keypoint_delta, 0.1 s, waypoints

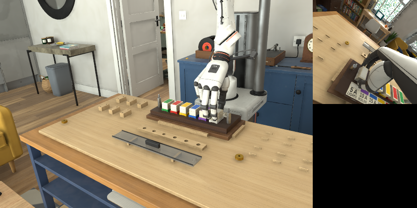R 200 431 954, 0 100 0, -61 0 -79, 52, tips 21 28 176, 33 102 178, 9 102 178, -14 60 80, -31 60 73. Base. Camera 1358, -3 37 93, 100 7 0

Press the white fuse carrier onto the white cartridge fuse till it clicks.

R500486500509499511490499487t500493500i500510500m500510500r500499505l501497504 B500500500
